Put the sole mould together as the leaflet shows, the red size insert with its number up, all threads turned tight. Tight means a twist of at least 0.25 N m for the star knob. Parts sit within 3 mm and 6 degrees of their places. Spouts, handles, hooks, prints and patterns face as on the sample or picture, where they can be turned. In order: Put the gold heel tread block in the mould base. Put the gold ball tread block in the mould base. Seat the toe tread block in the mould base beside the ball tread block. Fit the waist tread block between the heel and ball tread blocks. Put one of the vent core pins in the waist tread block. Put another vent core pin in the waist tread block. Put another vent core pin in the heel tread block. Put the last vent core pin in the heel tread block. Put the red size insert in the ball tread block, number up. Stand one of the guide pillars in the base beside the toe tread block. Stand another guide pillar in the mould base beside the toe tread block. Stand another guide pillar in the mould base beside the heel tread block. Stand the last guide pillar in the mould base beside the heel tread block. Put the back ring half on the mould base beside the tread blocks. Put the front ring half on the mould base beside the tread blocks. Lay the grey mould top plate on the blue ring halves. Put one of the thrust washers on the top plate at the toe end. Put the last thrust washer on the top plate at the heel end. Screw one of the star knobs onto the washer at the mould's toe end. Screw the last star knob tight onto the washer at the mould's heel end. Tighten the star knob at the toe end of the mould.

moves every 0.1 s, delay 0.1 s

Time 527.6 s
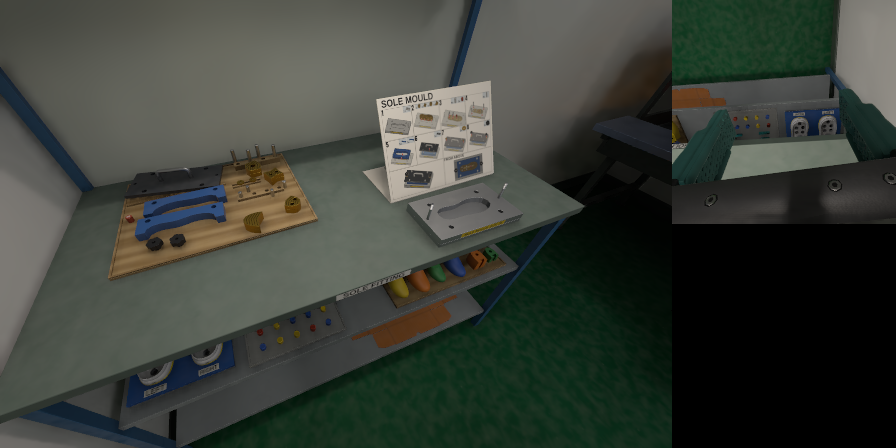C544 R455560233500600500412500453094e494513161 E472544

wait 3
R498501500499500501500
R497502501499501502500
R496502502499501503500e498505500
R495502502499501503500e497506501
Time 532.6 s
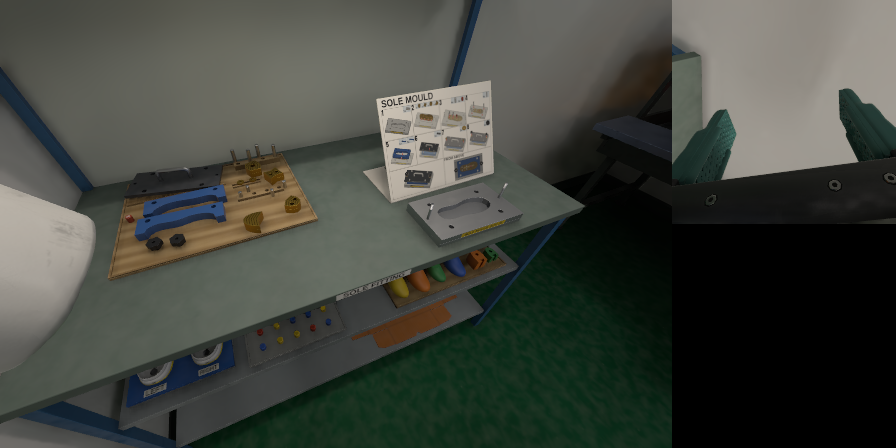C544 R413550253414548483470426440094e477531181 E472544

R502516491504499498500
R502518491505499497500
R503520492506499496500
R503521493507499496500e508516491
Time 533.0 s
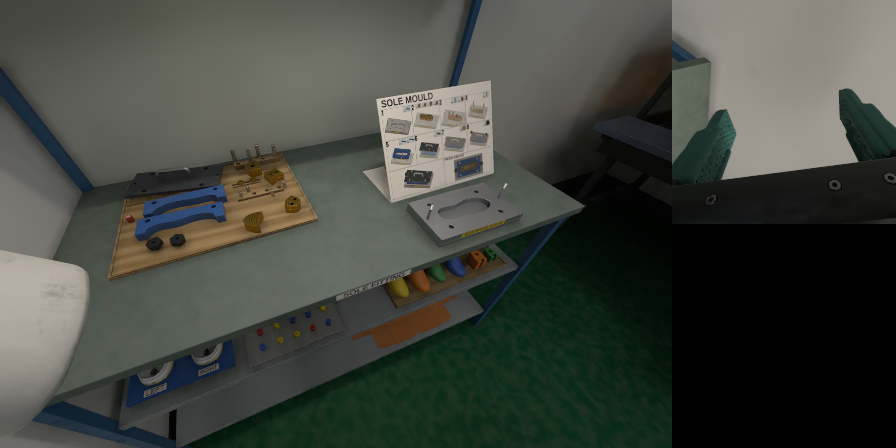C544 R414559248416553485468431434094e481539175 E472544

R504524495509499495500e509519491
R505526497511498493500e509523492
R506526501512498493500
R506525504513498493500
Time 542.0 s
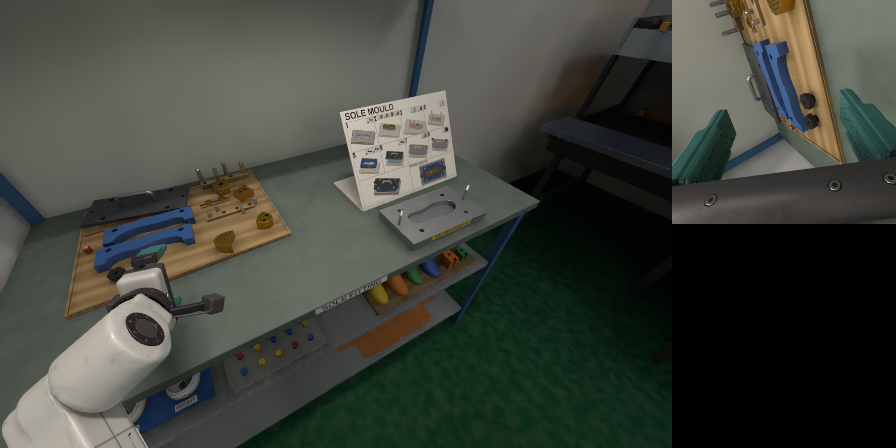C542 R424601324463548580512588453094e497600218 E465542

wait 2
R499498500499501502500
R496495500497502504500e496498503
R494492500495502506500e495497506
R493490501494503508500e494496508
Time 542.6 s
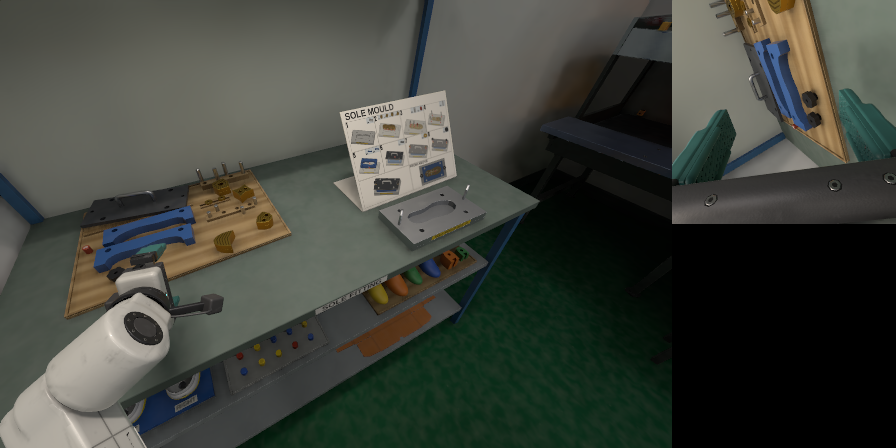C542 R423600324463548579508587451094e496600219 E465542

R492488501492504510500e493495510
R490486501491504511500e492494512
R488483501490504512500e491493514
R487481500488505513500e491492517
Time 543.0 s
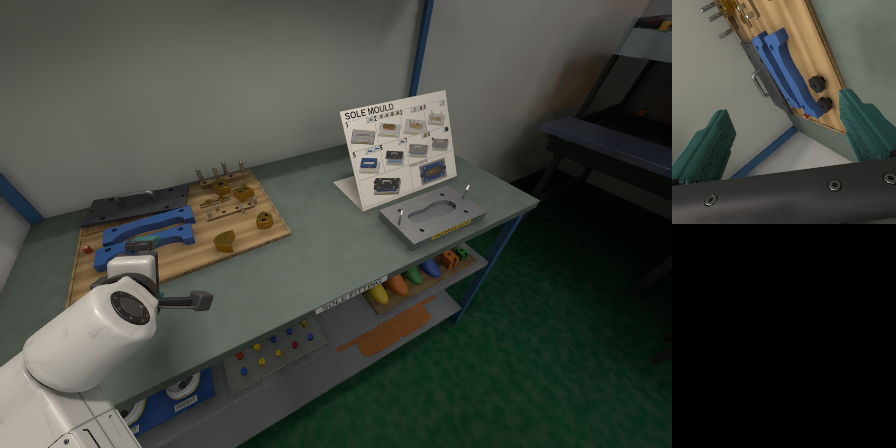C542 R419595324460551576494581442094e493597223 E465542

R487479500487505514500e491491519
R486476499486505514500e491490521
R486475499485506514500e491490523
R487475498485506514500e491490525
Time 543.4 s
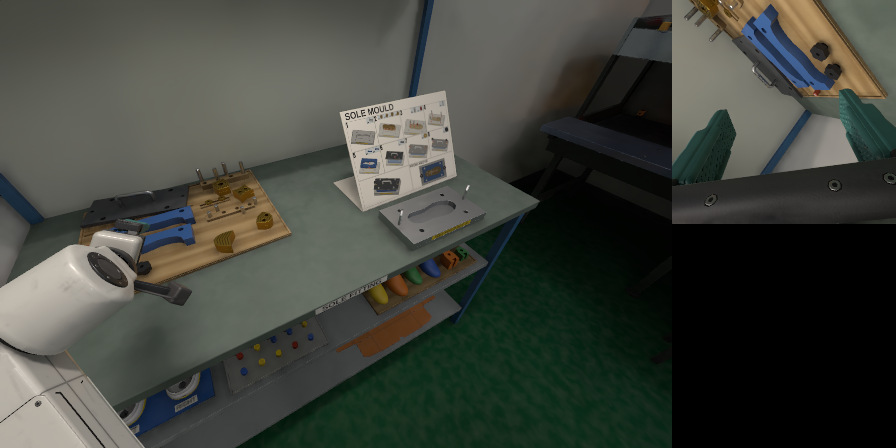C542 R413586324455557569474565429094e489594231 E465542

R489475498484506512500e493489527
R491475497484506511500e494488530
R493476497484506509500e496488532
R495479496485507507500e498488534
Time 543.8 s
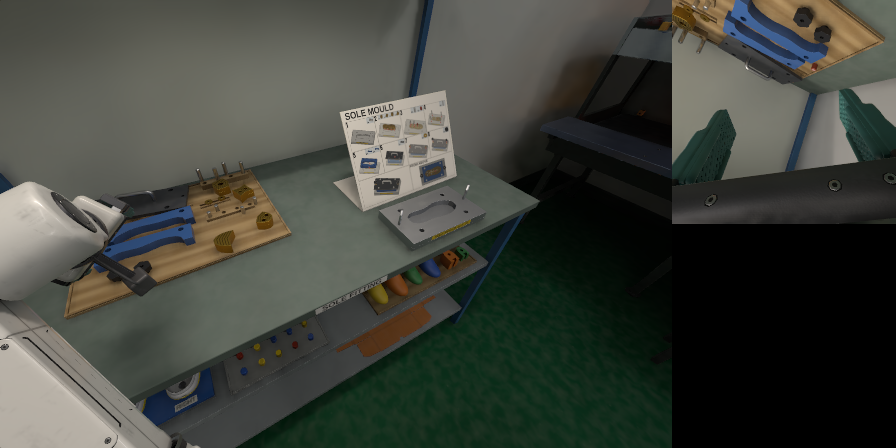C542 R408575323450563560456541420094e486589242 E465542

R498482498485507505500e500488536
R502485499486507504500e503489537
R506488502487507502500e506489539
R509491505488507500500e510489540
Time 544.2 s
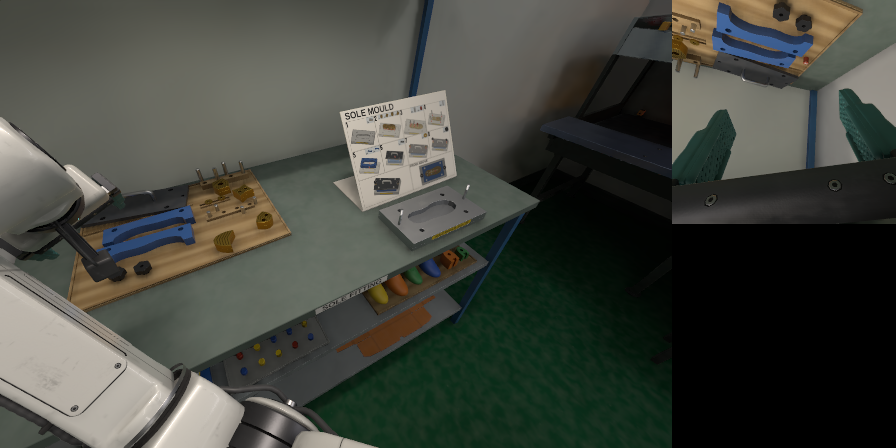C542 R407567322450571550445519419094e486584258 E465542

R512496509489506499500e514490542
R514500511491504499500e518492541
R515504513492503498500e522493540
R515507514493501498500e524493538
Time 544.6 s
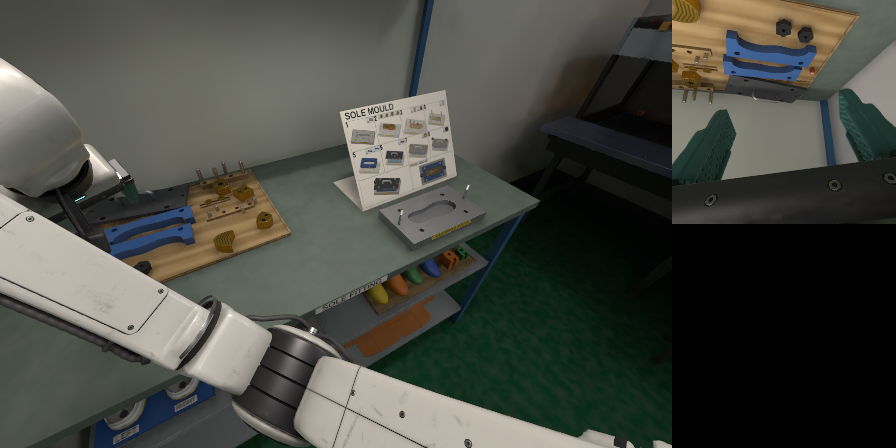C542 R412565325456578543437507422094e491580275 E465542

R515511514493499498500e527495536
R516513513493498498500e528497533
R517514512493497499500e529498530
R517516510493497499500e531498527
